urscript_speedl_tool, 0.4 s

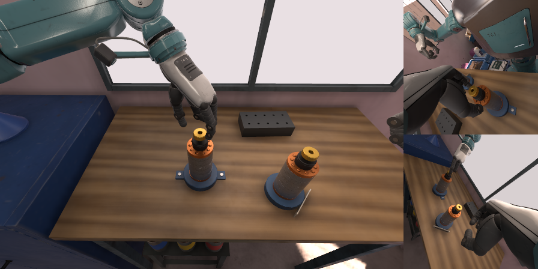R 288 192 139, -1 100 0, -49 0 87, 5, tips 18 33 106, 18 62 107, 6 43 74. L -14 247 257, 0 100 1, -81 0 58, 30, tips 15 -16 124, 13 -80 126, 6 -43 74. Base. Head 1 46. Camera 1267, 0 72 69, 100 0 0

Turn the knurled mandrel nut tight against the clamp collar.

speedl(in_tool([0.000, 0.000, 0.000, 0.00, 0.00, 0.00]), a=5) # right
rq_move(242) # right
set_thumb([0.000, 0.000, 0.000]) # right
set_index([0.000, 0.000, 0.000]) # right
set_middle([0.000, 0.000, 0.000]) # right
speedl(in_tool([0.028, 0.066, -0.001, 0.00, 0.01, -0.37]), a=5) # left
rq_move(176) # left
set_thumb([0.000, 0.000, 0.000]) # left
set_index([0.003, 0.004, 0.000]) # left
set_middle([0.000, 0.000, 0.000]) # left
set_base([0.000, 0.000, 0.000])
set_head([0.00, 0.00])
